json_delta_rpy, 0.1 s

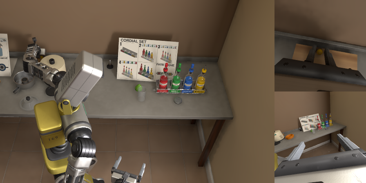R 250 -323 300, 65 75 -16, 76 -64 7, 110. L -13 857 50, 22 54 -81, 93 -38 0, 29. Base. Camera -55 -948 1588, 29 60 -75, 93 -36 6

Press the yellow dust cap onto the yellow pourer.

{"left": {"grip": 0.00}}
